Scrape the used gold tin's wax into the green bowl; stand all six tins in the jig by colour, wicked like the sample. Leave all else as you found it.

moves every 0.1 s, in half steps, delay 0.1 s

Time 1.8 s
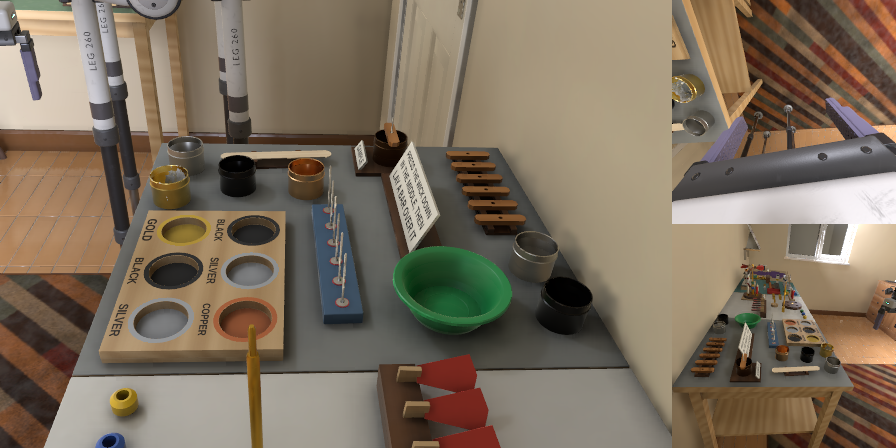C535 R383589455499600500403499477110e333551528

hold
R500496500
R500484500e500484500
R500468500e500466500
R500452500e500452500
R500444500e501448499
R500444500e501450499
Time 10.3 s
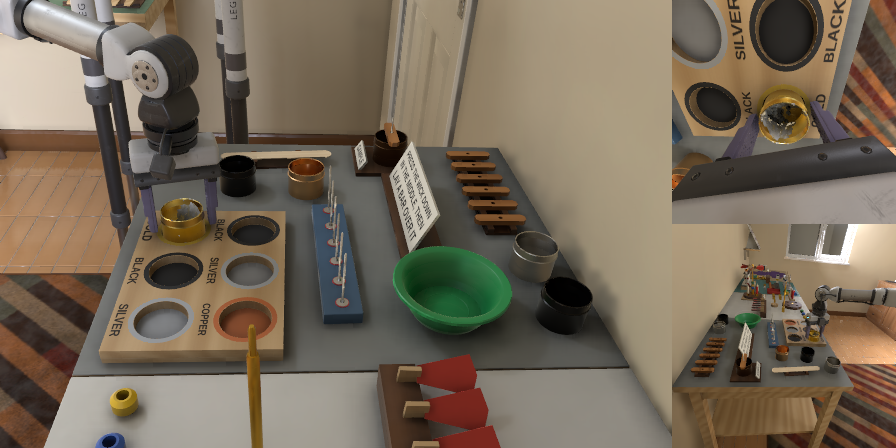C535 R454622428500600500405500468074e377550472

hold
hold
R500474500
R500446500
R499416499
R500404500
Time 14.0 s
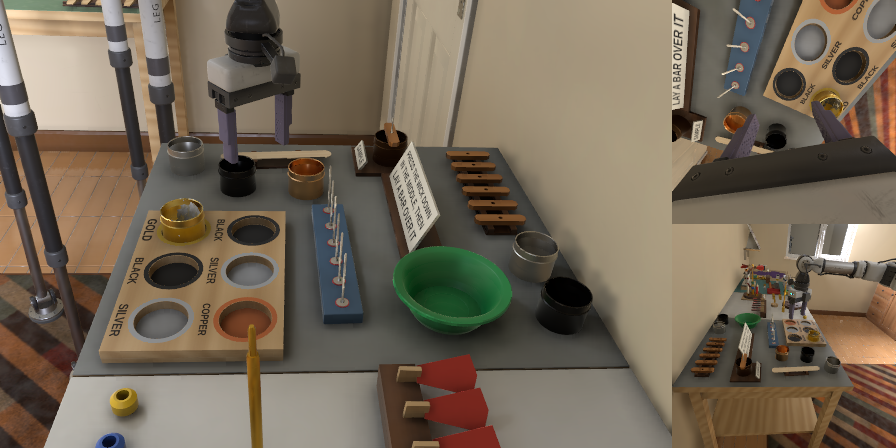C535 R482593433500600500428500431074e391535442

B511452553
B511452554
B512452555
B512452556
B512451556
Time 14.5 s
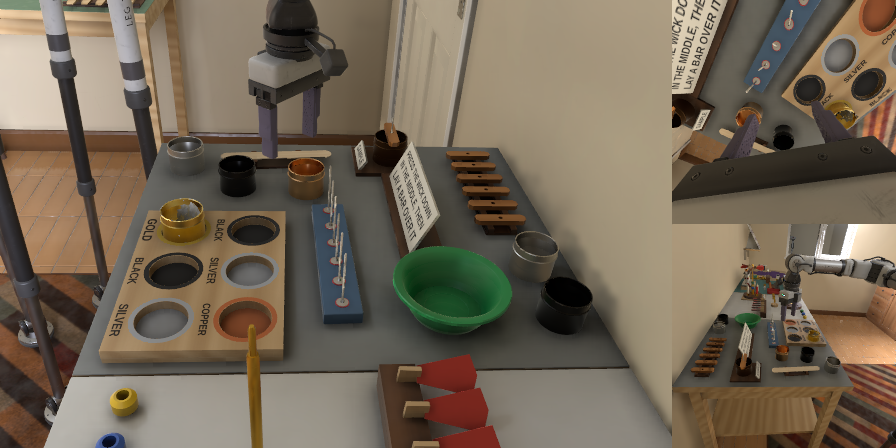C535 R493593439500600500443500418074e402535430

B512451556
B512451555
B512452555
B511452555
B511453554
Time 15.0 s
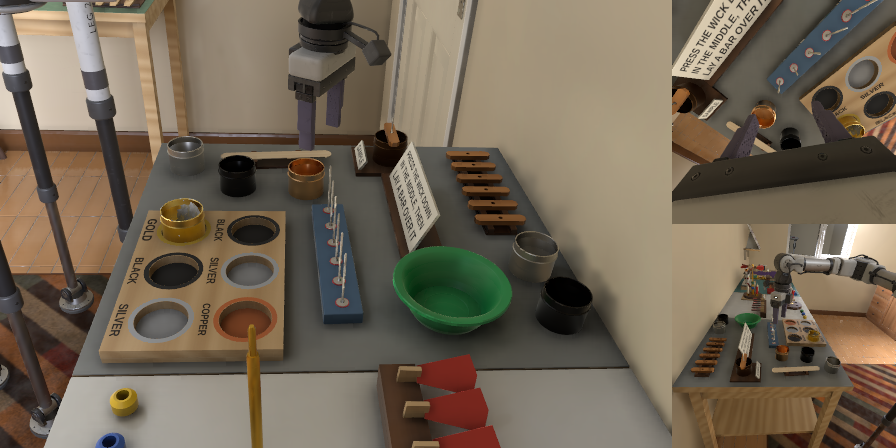C535 R503593447500600500460500408074e416535420

B511453553
B511454552
B511455551
B510457550
B510458548
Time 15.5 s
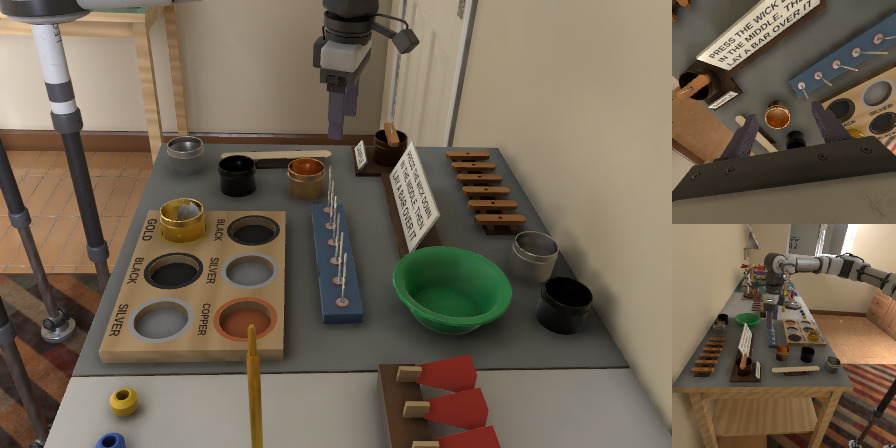C535 R511593456500600500477500403074e430535414

B510459547
B509461545
B508463543
B508464540
B508466538
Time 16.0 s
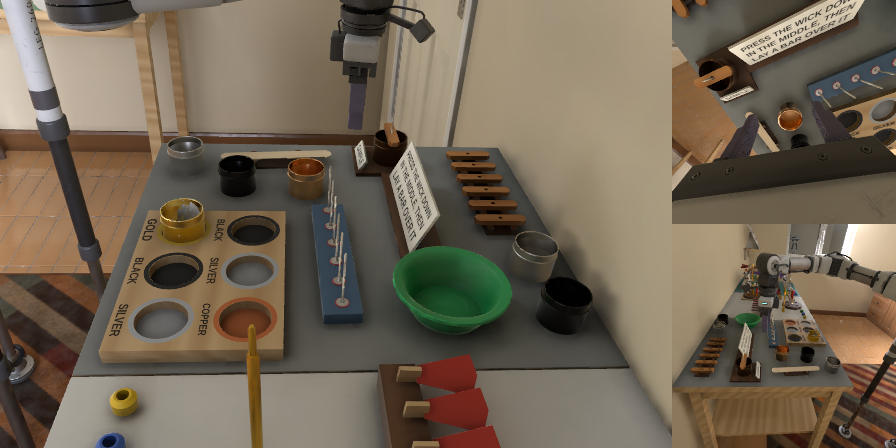C535 R516593465500600500493500400074e443535411

B507468536
B506471533
B506473531
B506475528
B505477526
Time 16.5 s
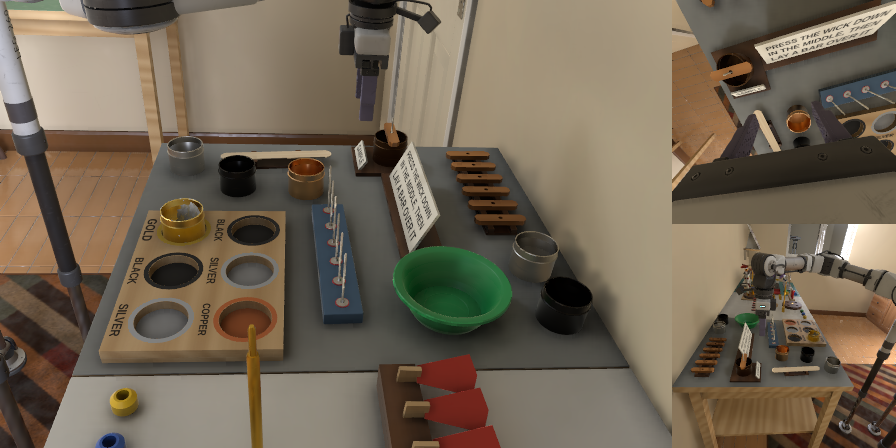C535 R519593473500600500505500400074e454535410

B504480522
B503483520
B503486516
B503488514
B502491510
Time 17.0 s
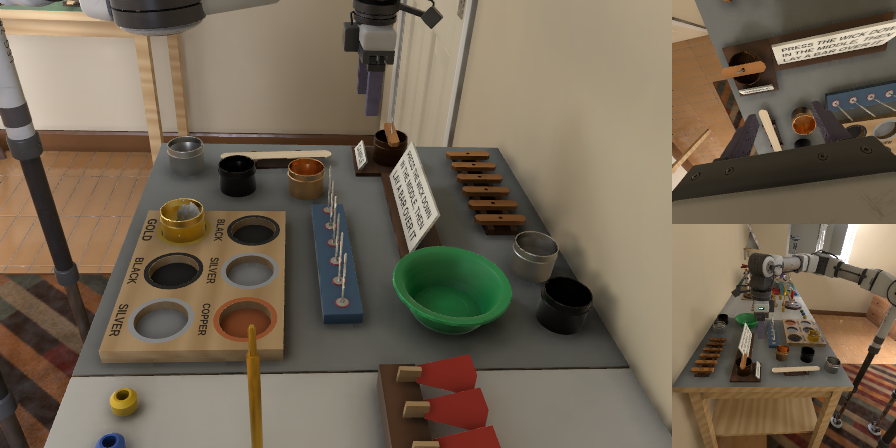C535 R520593477500600500512500401074e460535410

B501494507
B500497504
hold
hold
hold
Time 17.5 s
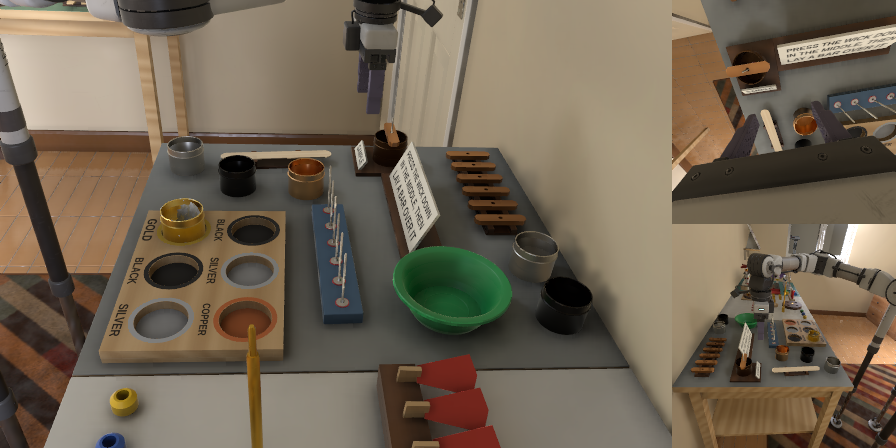C535 R520593478500600500514500401074e462535410

R479512503498500510460
R456526508496500523460
R437538515496500531460
R432540514494500535500
R429542514494500538500
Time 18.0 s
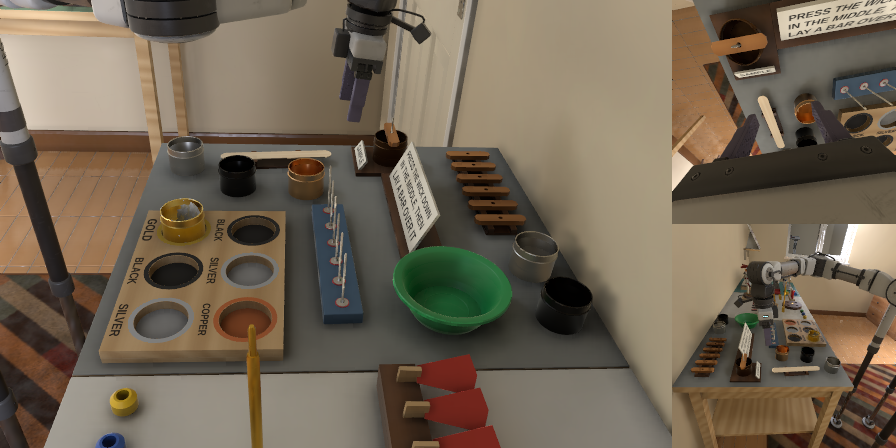C535 R511598480484599498514500401069e463537411

R427540516494500538471
R427542516496500537500
R427540516494500535500e514520517
R430540516493500537500e516508523
R432536514493500537500e516516526
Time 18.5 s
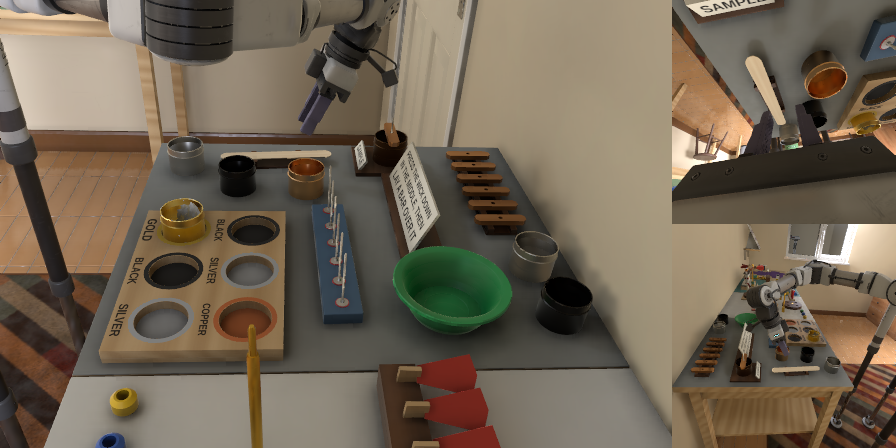C535 R493609484454589493514500401033e467545416

R434536515496500537500e513534523
R436534513497500532500e512526522
R450528511496500525500e509508516
R466516507497500517500e509498516
R484508504498500510500e504498507
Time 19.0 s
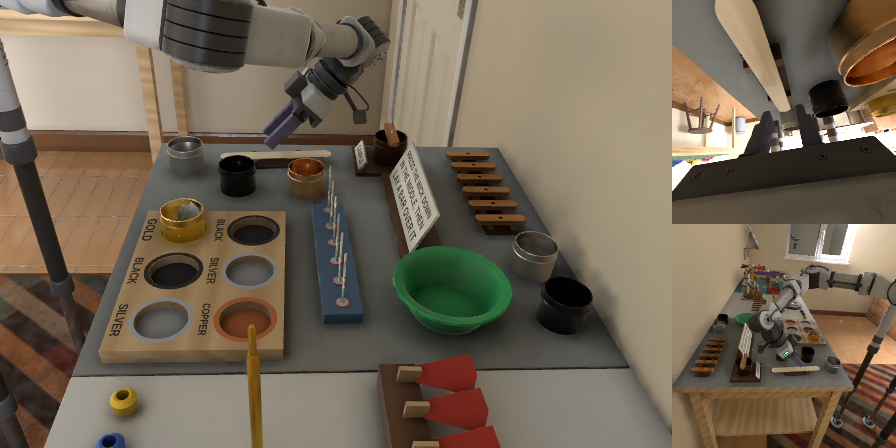C535 R478617487432573490514500401033e470549421

R496500501
hold
hold
R500500500
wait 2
R501520501
R504540504
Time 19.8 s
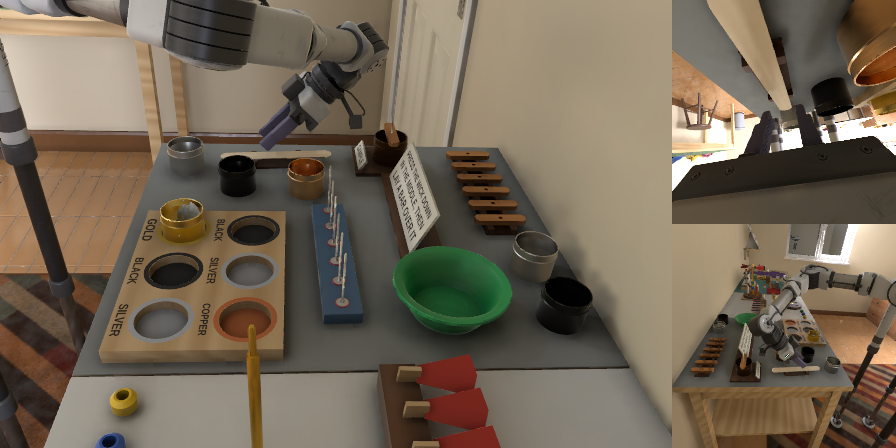C535 R477618488430570490514500401033e471549422

R504544504
R501534504
R500518500
hold
hold
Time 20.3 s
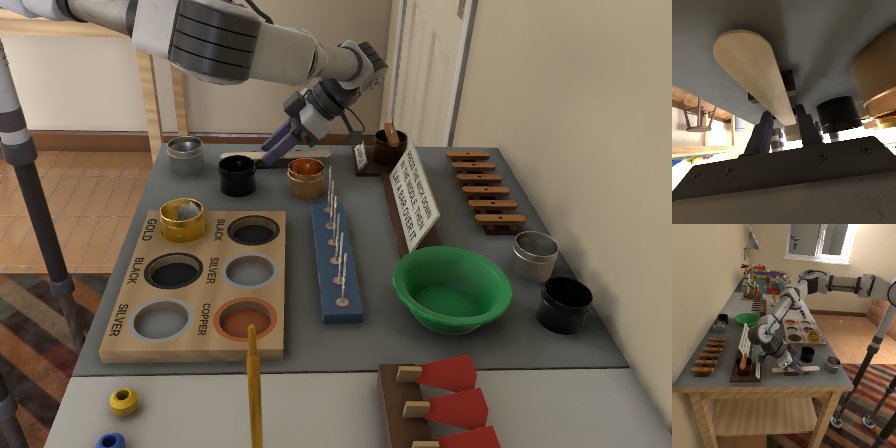C535 R477626489430570490514500401033e471554424

R500500500500500500467
hold
hold
hold
hold
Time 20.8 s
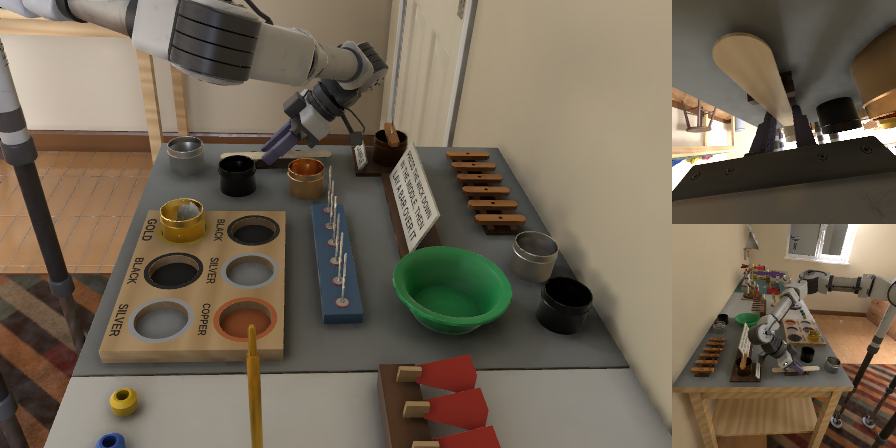C535 R477626488430570490514500401023e471554424

hold
R495478491
R492460483499502499500
R491458478492508491500
R492472477485516484500
R492482477478520479500
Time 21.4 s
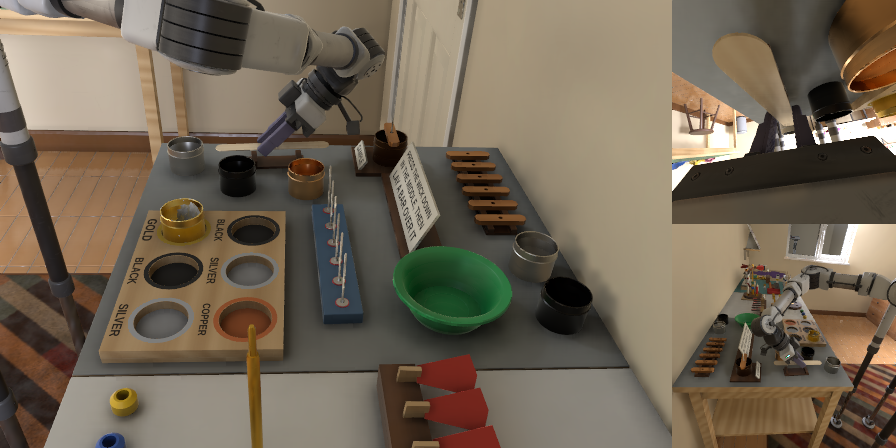C535 R476619485432573490511496401023e470549420

R492484474477524478500
R490482471477524478500
R490480468477524478500
R488480467475524476500
R489480464474524478500
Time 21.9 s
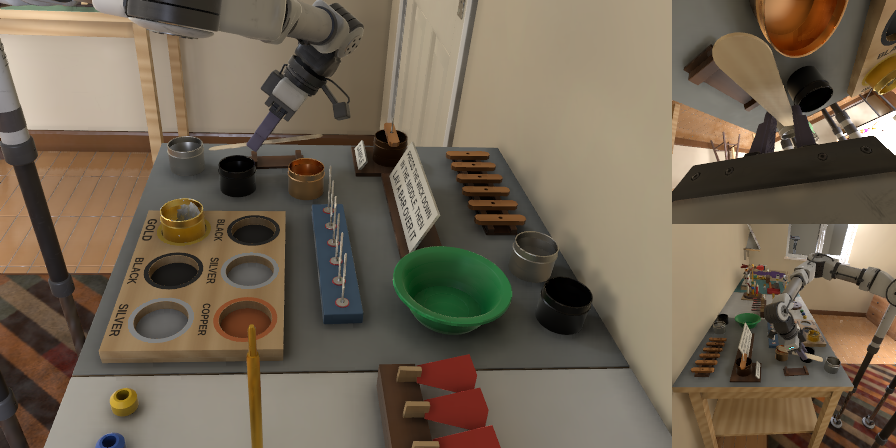C535 R473615478445582486487476404023e465537413

R486478461475522479500
R486478461477522478500
R486478458477522478500
R486478458477524478500
R486480461475524476500e471466481
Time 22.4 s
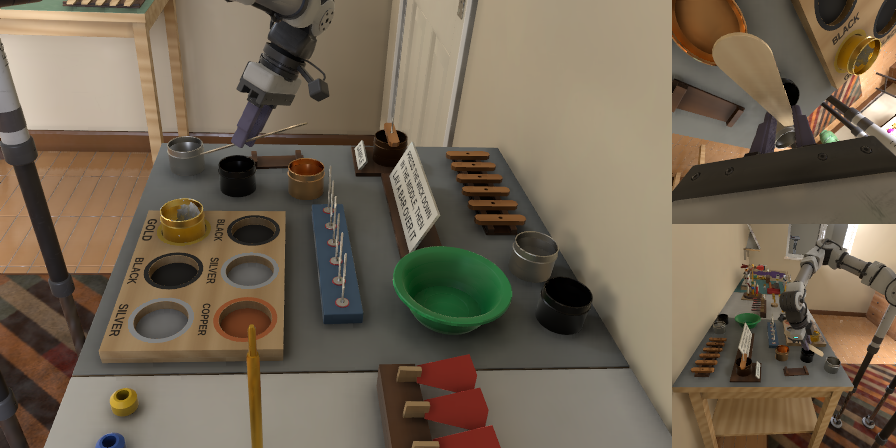C535 R470610468458588478463461416023e458523408

R487480466475524476500e475482482
R487482466475522479500e478500477
R489482464475522479500e479496481
R489482464475524476500e479480489
R489482464475524476500e481482491
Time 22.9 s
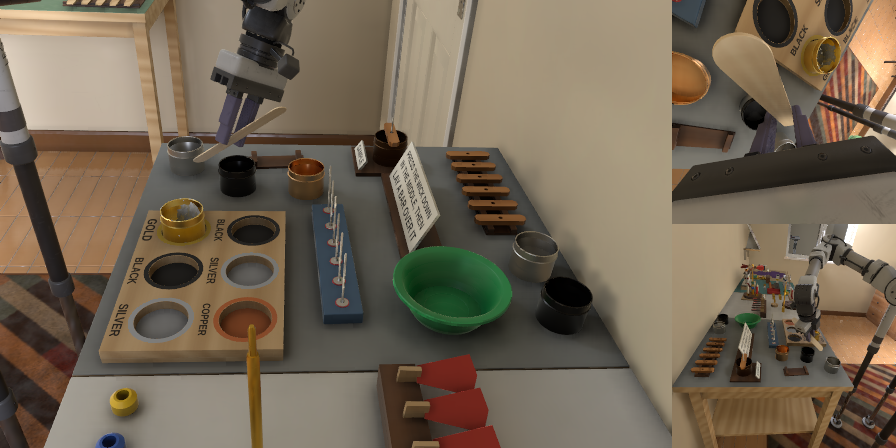C535 R467605459471589466438455435023e451518403

R486480464477524478500e481494488
R487480463475522479500e483486491
R487480463474522478500e486472499
R484480463475524476500e483466502
R484480463477524478500e483492491
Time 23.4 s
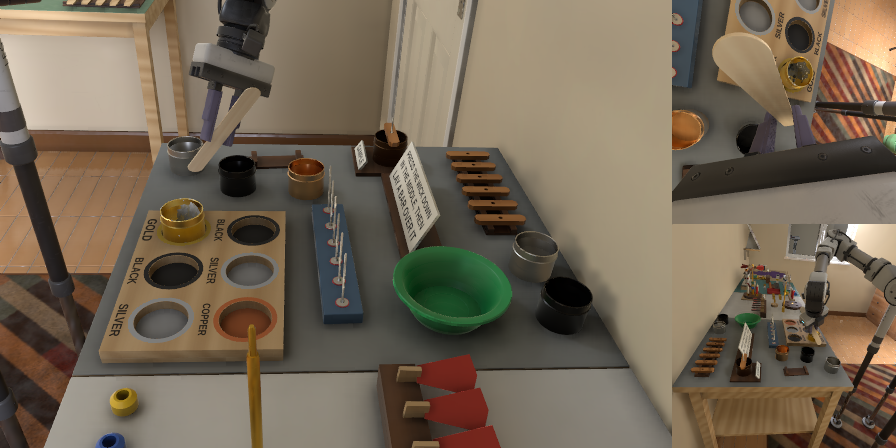C535 R463600450480585452419458460023e446513401

R486482464477524478500e486502488
R487484466475522479500e493496495
R487484466474522478500
R486484467475524476500
R486486467475524476500
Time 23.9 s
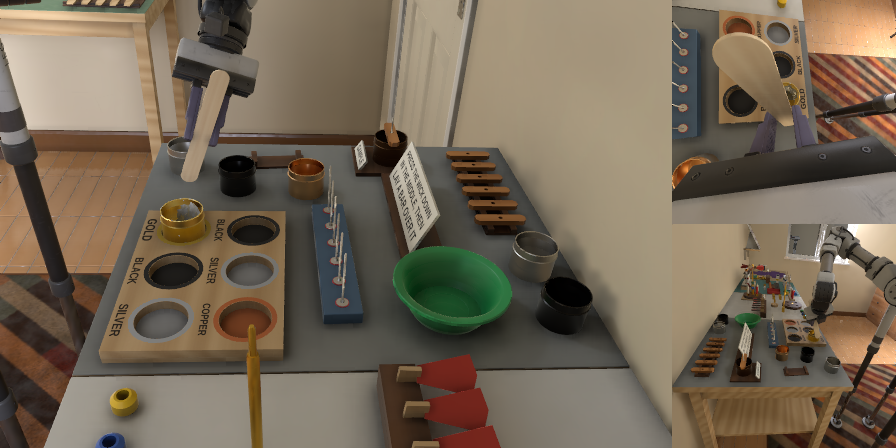C535 R459595441485577438406470485023e443510400

R484488463477524478500
R482488460475522479500
R479488457477524478500
R480490458477522478500
R483496464479520481500
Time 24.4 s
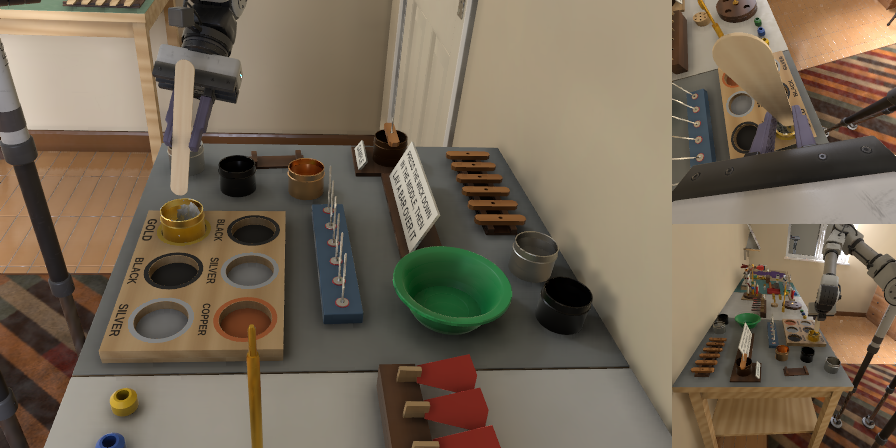C535 R455592431485566427401490510023e441504402

R488500476484514485500
R493500487490508493500
hold
hold
R500500500
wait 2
R501524499
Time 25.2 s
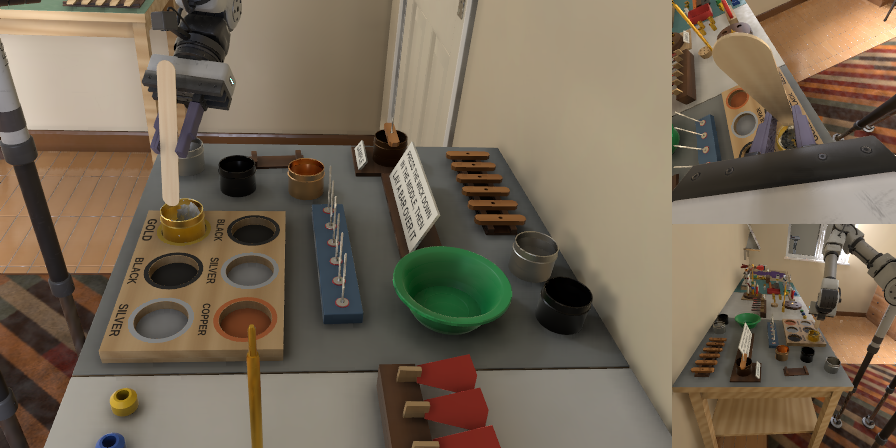C535 R453592426484560422402500520023e441503403

R501548499
R501560499
R501554499
R500544497
R499536499
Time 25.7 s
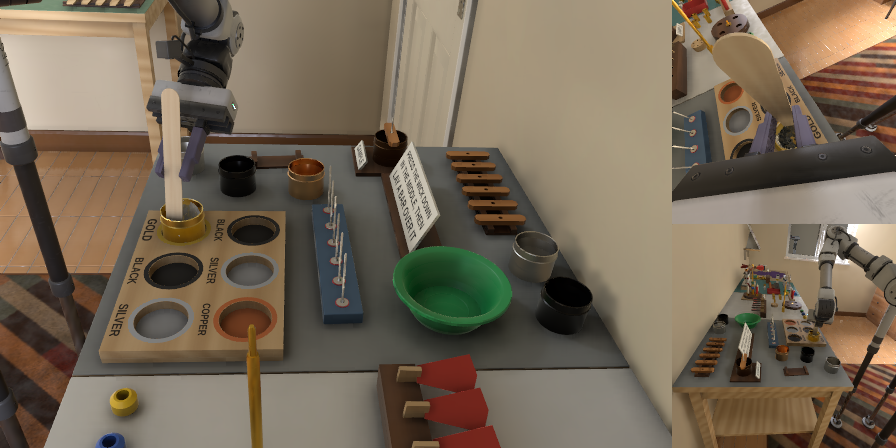C535 R453602426484560422402499520023e447511403

R500522500
hold
hold
hold
hold
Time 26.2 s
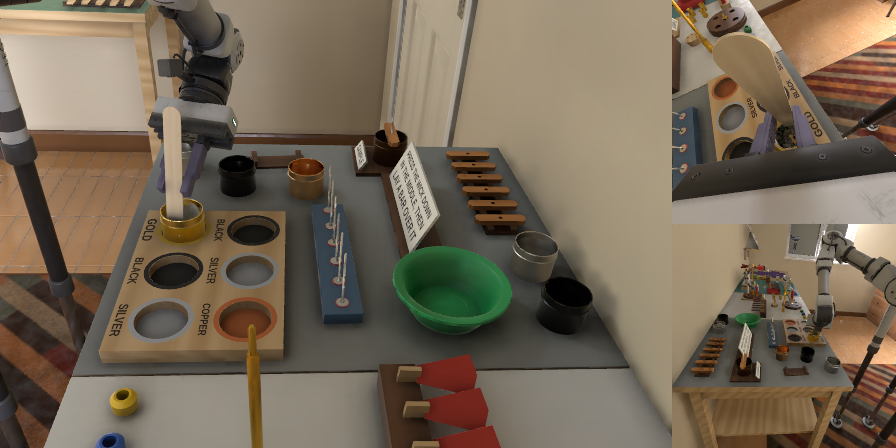C535 R453607426484560422402499520023e449515403

R499500496
R497502491
R498502489
R499500487499504499500
R497502491499518499500
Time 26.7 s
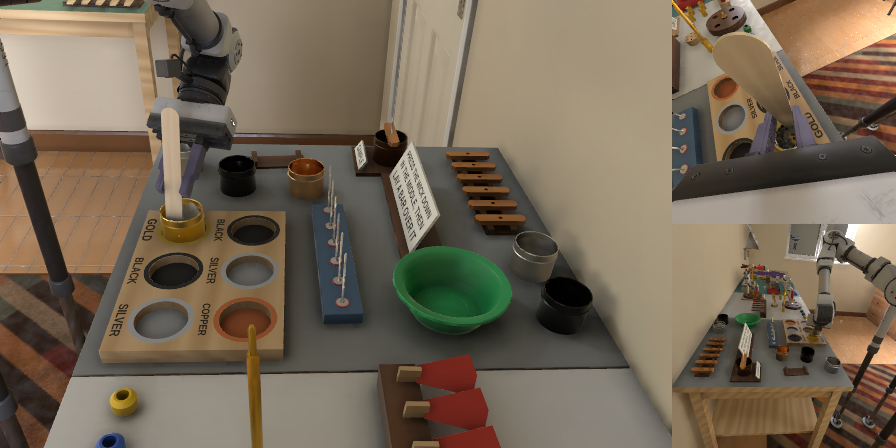C535 R453607425484561422402500519023e448515402

R496502496499532499500
R493500498499540501500
R494500500500542503500
R493502501500542503500
R491502503499542501500
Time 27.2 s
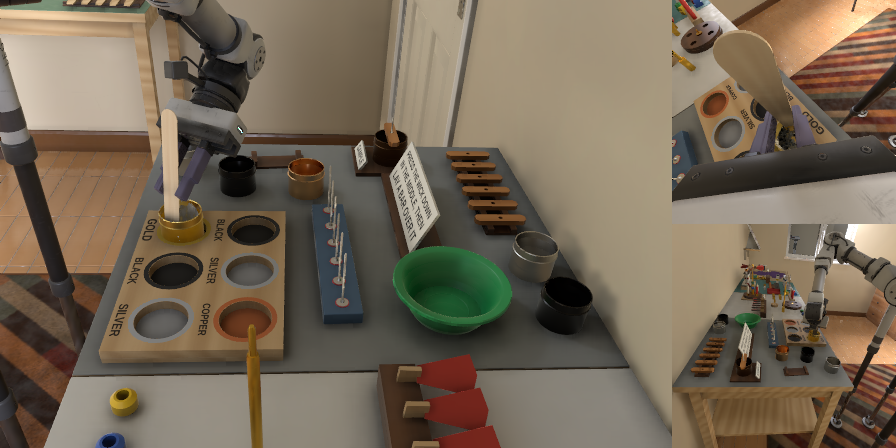C535 R452607424465561428410500544023e446516400

R493502504499542501500
R493500504500542500500
R494502505500542500500
R494502505500542500500
R495502507500540500500
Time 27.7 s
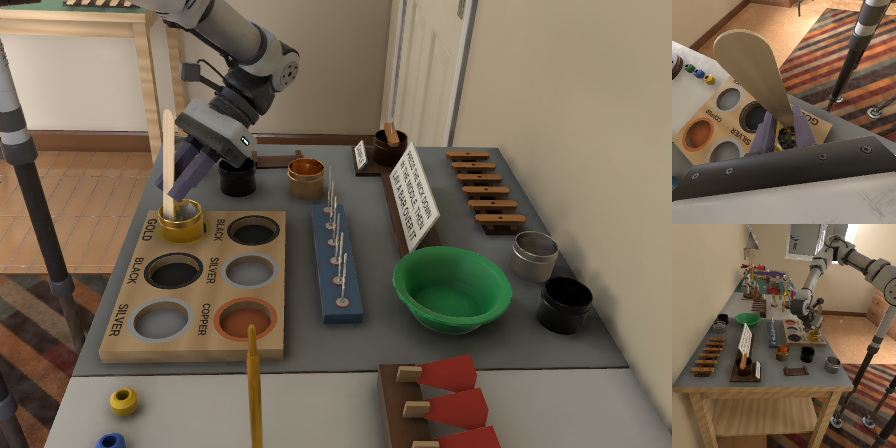C535 R451607425442560445432501573023e444519397

R495500507501540501500
R495502507501542501500
R497502506500542500500
R498502507500542500500
R498500507500542500500
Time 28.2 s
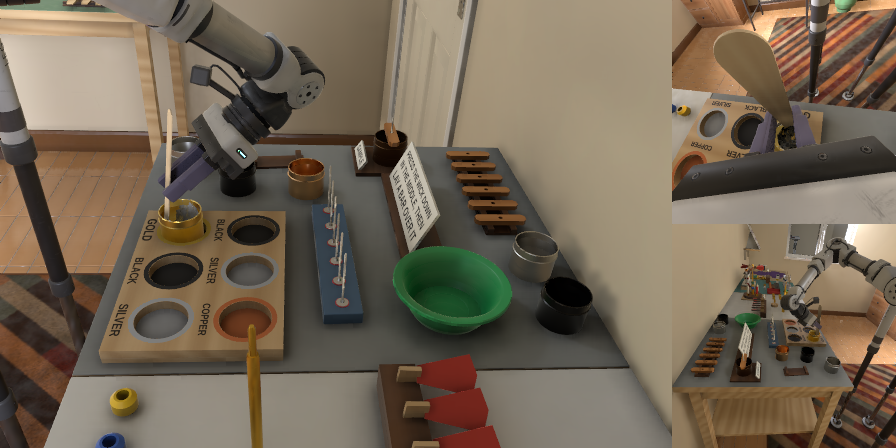C535 R450607426426560469462500592023e440521393

R498502507500542500500
R498502507500540500500
R500502508500540500500
R500502508501542499500
R503502509501542499500
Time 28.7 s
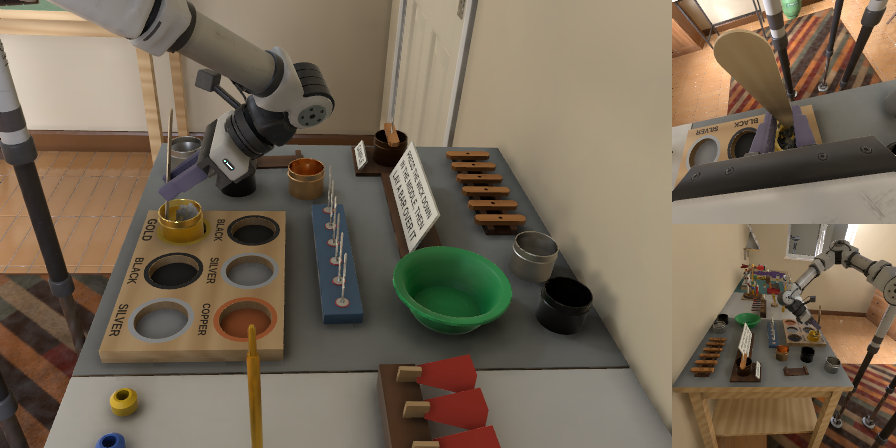C535 R450607428420560497497501600023e434522389

R503502509501542499500
R503502509500542500500
R503502509501542499500
R503502509501542499500
R504502507501542499500
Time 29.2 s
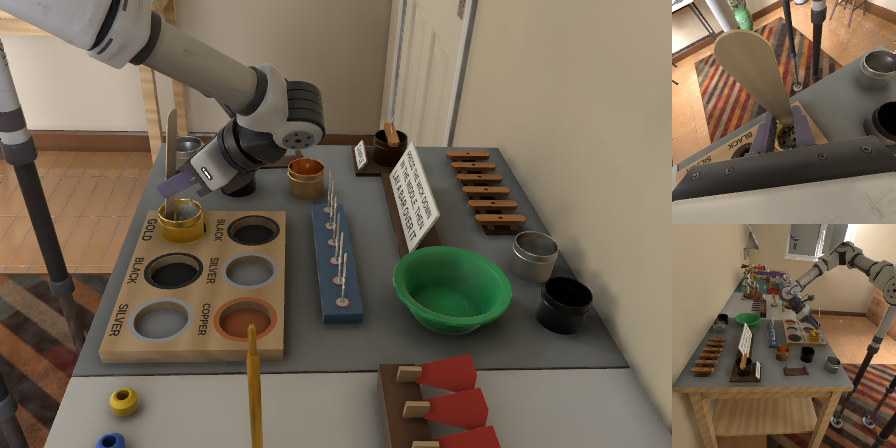C535 R450607430424560526533501594023e425523385

R504502507500540500500
R505502506500540500500
R505502506500542500500
R505502506500542497500
R505502506500542497500
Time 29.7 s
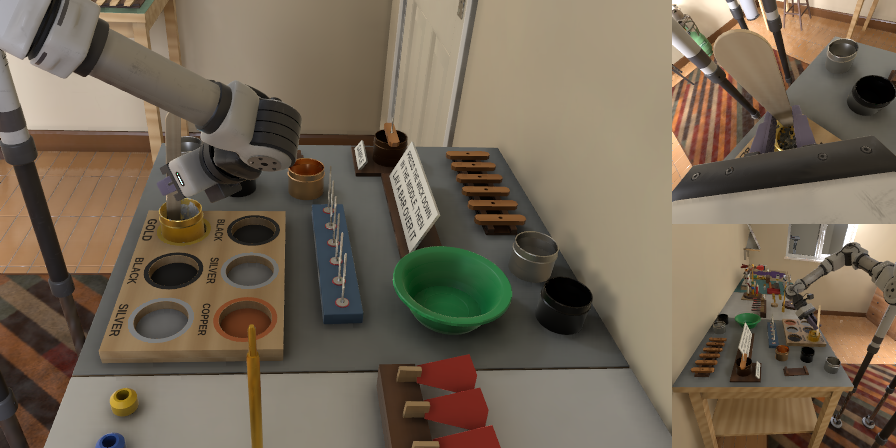C535 R451607431438560551564501577023e415523381

R507502505500542497500
R507502505500542500500
R507502505500540500500
R508502503499540499500
R508502503499542499500
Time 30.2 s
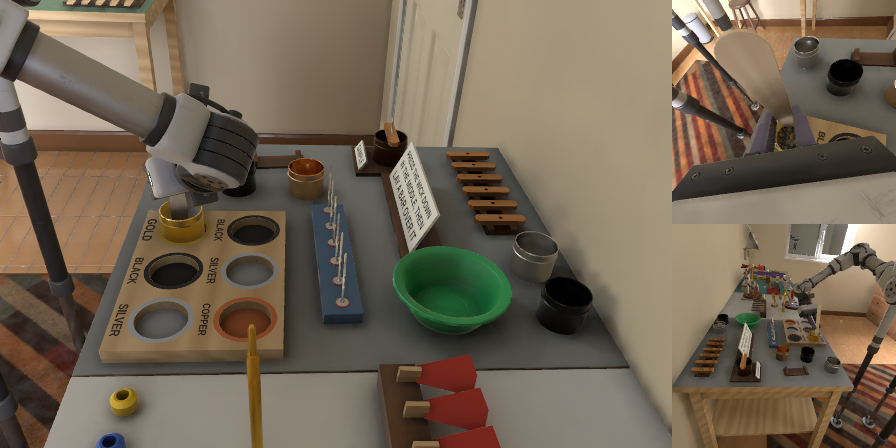C535 R453607432460560570587501549023e402522379

R508502503500542497500
R507502502501542499500
R508502500500542500500
R510502499500540500500
R514502498499540499500
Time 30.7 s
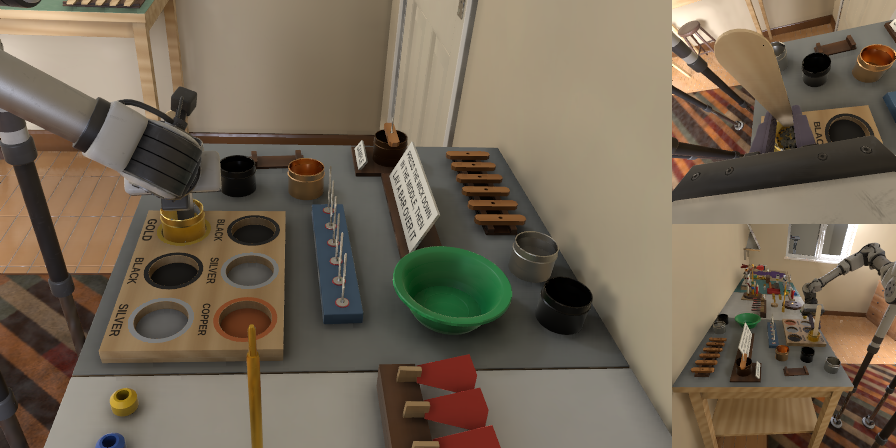C535 R454607433488560579599501514023e388520379

R514502495499538499500
R510502496499526499500
hold
hold
hold
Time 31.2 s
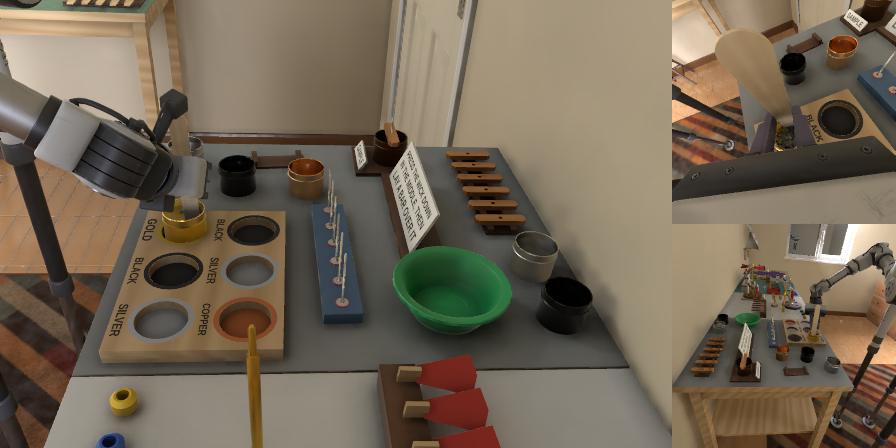C535 R457607432509560580599501488023e379519380

hold
hold
hold
hold
hold
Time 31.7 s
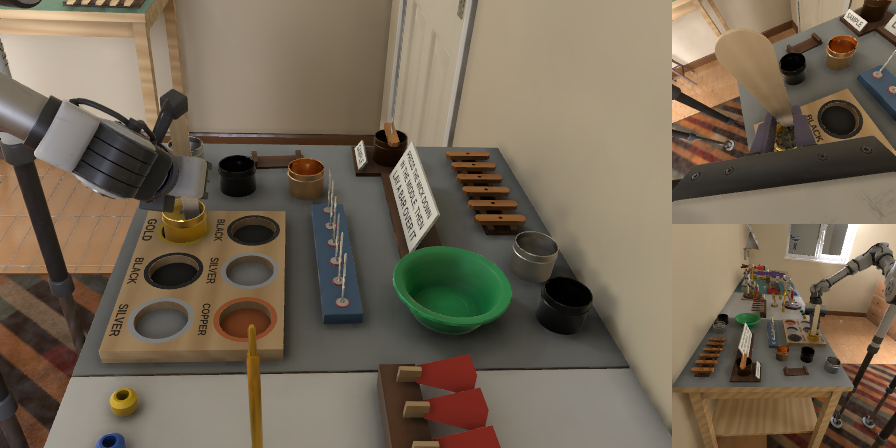C535 R457607432509560580599501488023e379519380

hold
hold
hold
R499502501496500498500
R496502504489500500500
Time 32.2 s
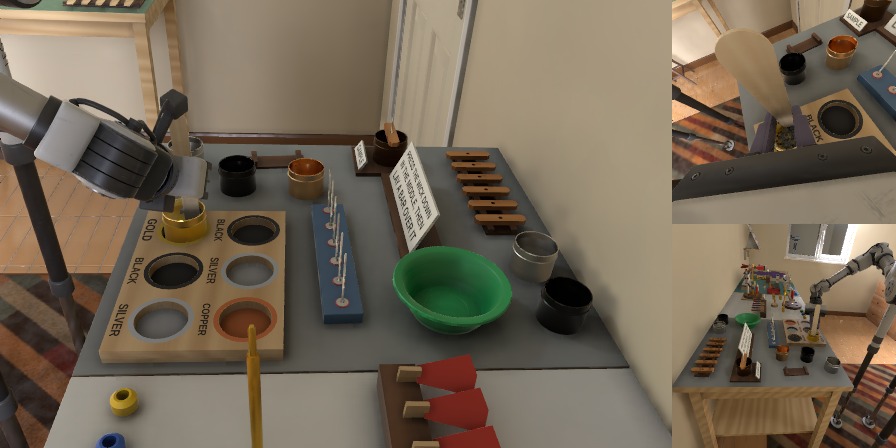C535 R457607432509560580599501488023e379519380

R490502507482498501500
R485504511479498503500e497468511
R481504512481492504500e494484505
R479506506490478501500
R480506499496464501500
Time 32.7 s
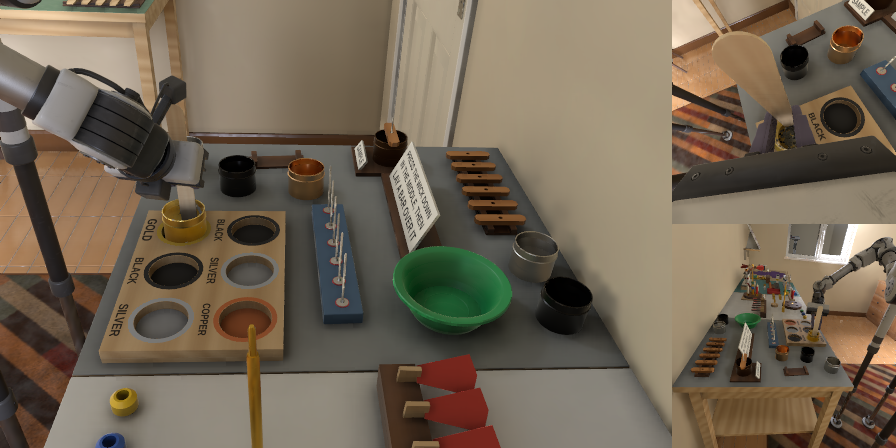C535 R455607434508570571599500489023e378513382

R482504495500456503500
R482504492498456504500
R486504491497456503500
R488502490499456501500
R490502493499456501500
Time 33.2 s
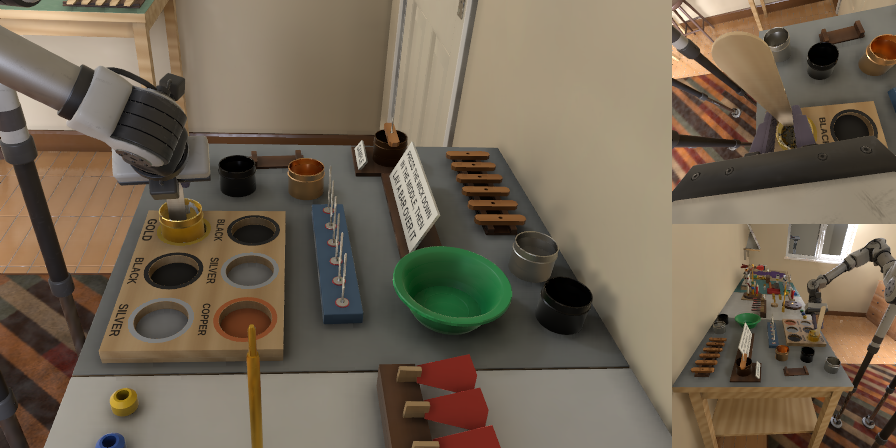C535 R451607433485570569598500522023e386515380

R492502491499456501500
R492502491497456500500
R493502490499456499500
R495502491499456501500
R495502491499456501500
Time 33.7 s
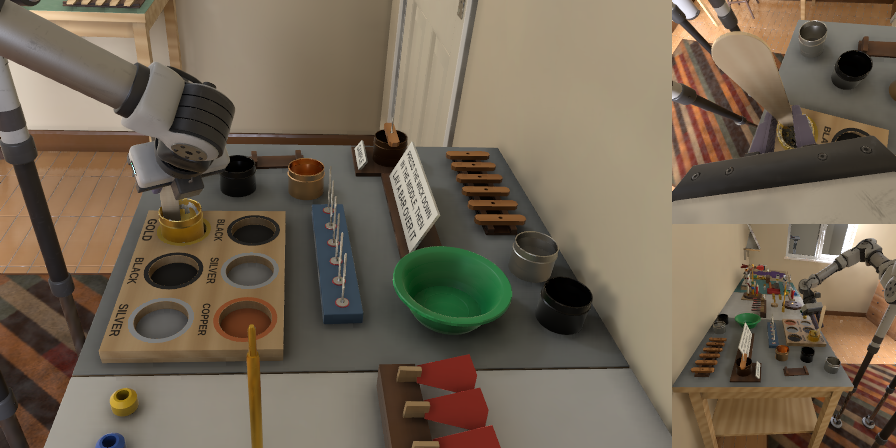C535 R449607431461571559583499555023e398517380

R496502490499456501500
R496502490500456500500
R496500490500456500500
R498502489497458500500
R498502489497458500500
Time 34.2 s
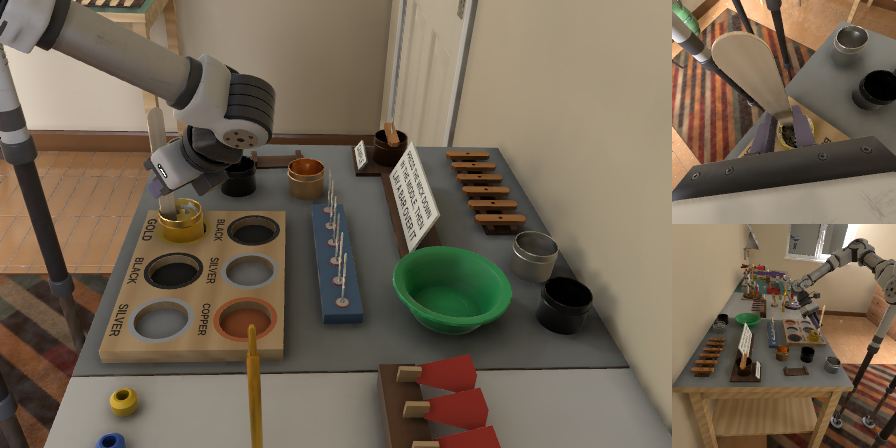C535 R449607429442571541558499582023e410518381

R500500489499458501500
R500500489500456500500
R500502489500458500500
R500502489500458500500
R502502490499458501500
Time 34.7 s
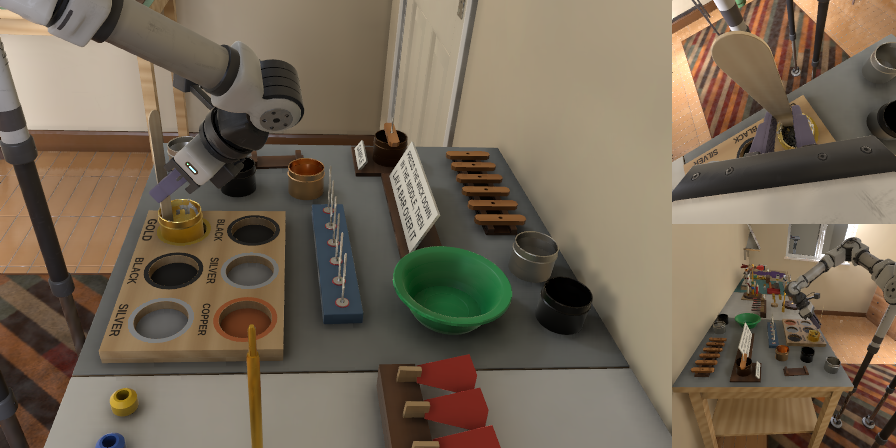C535 R449607426432571518525499597023e419518384

R503500489497458500500
R503502489497458500500
R505502487499458499500
R505502487497458500500
R506500489497458500500
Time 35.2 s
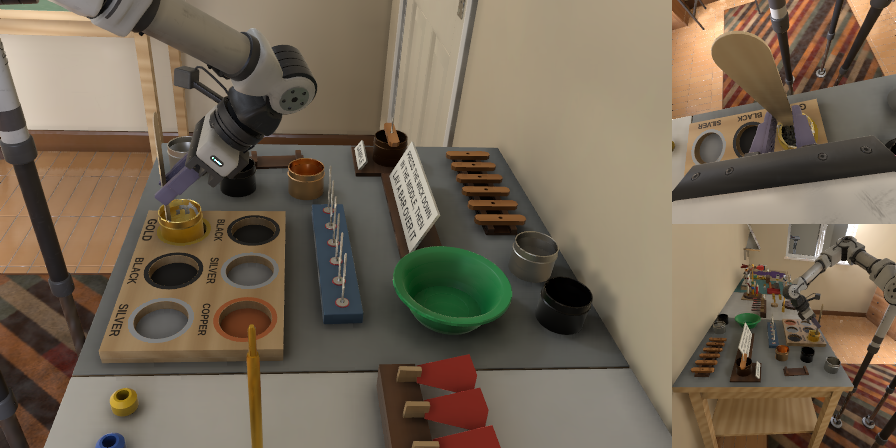C535 R450607425430571493489499599023e427517387

R506500489497458500500
R507502490497458500500
R506502492497458500500
R509502492499458499500
R510500490499458499500
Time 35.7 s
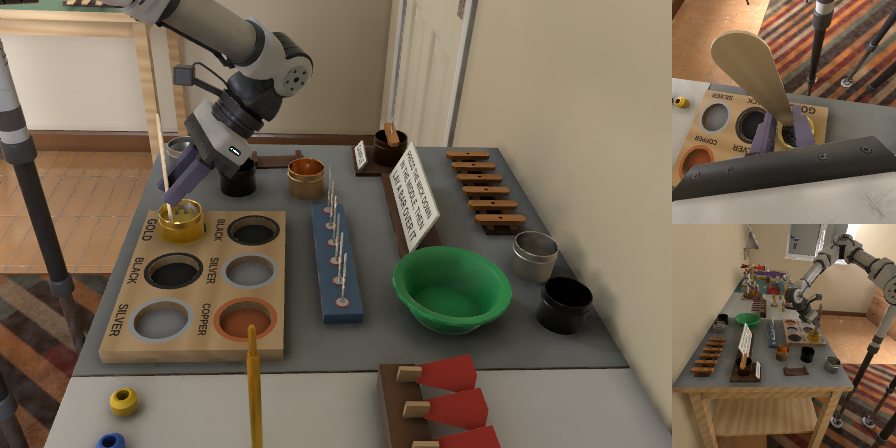C535 R451607423437570468454499589023e433516391

R512502492497458497500
R510502493497458497500
R510502493497458497500
R512502495499458499500
R514502495499458499500
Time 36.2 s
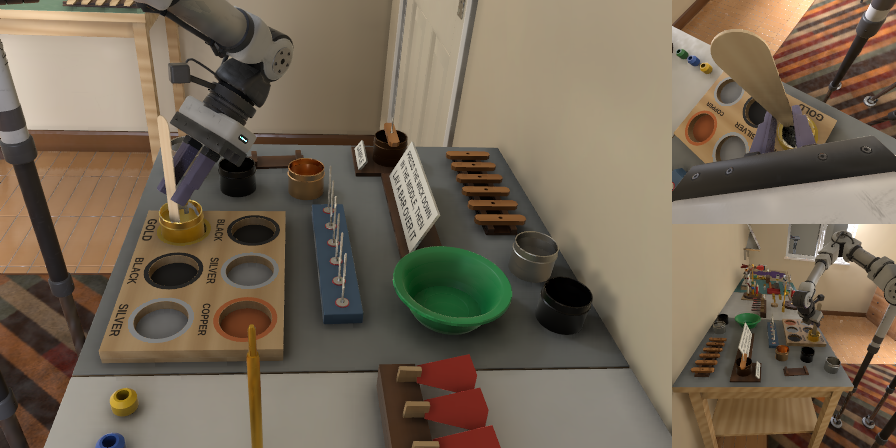C535 R453607422452571448425499566023e437513394

R513500496497458497500
R514502498499458496500
R514502501500460497500
R515502502499460499500
R517502506499464499500
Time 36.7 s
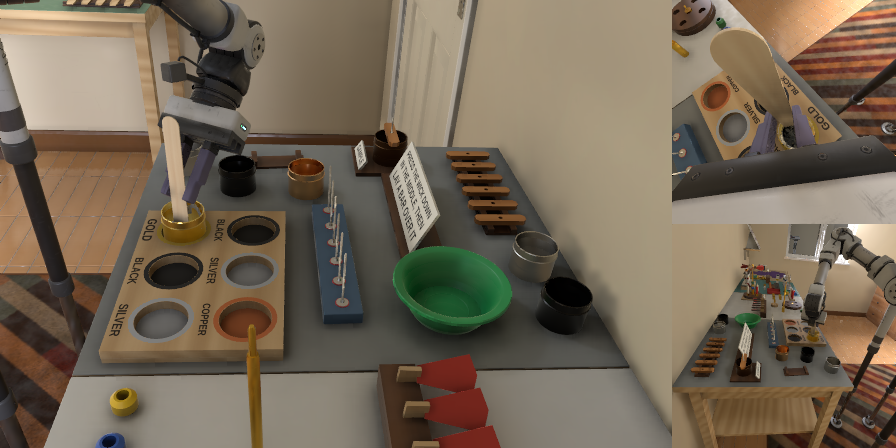C535 R455607422474571434407499536023e439510397

R515500508500478497500
R508500509
R490500510
R474500510e499508496
R464500511
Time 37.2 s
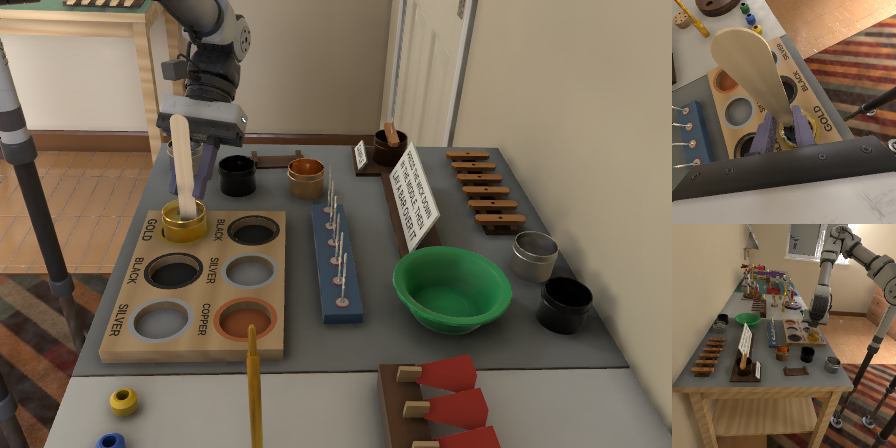C535 R457607424486571431402500520023e441509398

R470502512
hold
R504504504
R524502499
R535502500
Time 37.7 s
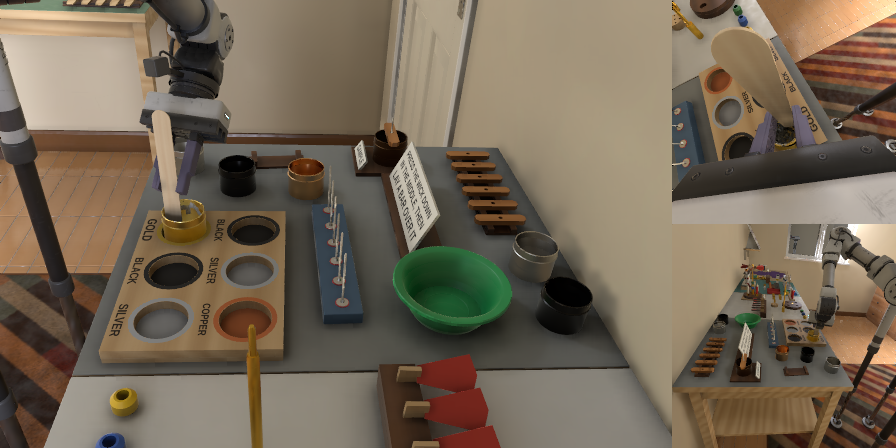C535 R452607426486571431402500520023e441510398

R534502498
R517502503
R493502507
R474502510
R464502511
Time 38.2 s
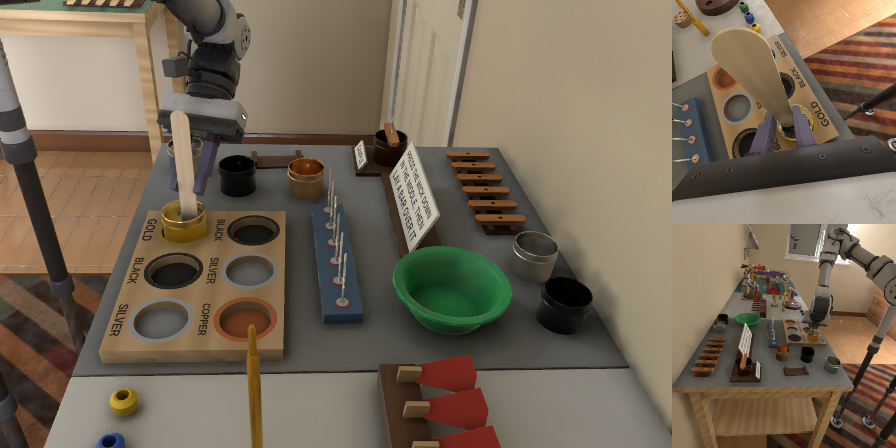C535 R457607427486571430402500520023e443511399

R471500510
R490502507
R513502502
R531502498
R538502497
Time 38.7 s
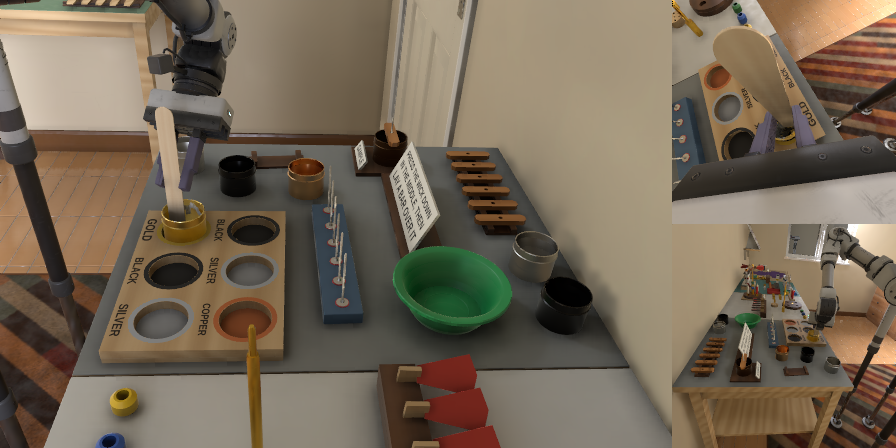C535 R452607429486571431402500520023e443511400

R527502500
R508500503
R486500508
R473500509
R471500510
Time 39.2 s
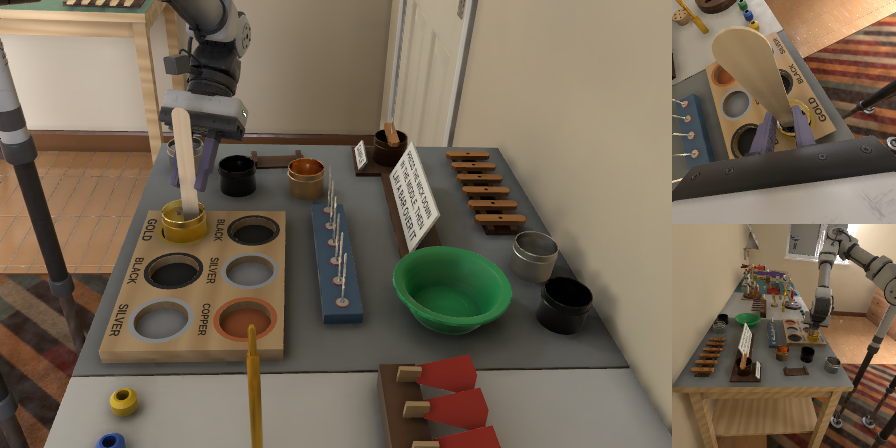C535 R456607429486571431402500520023e445511400

R480500508
hold
R496502501
hold
hold
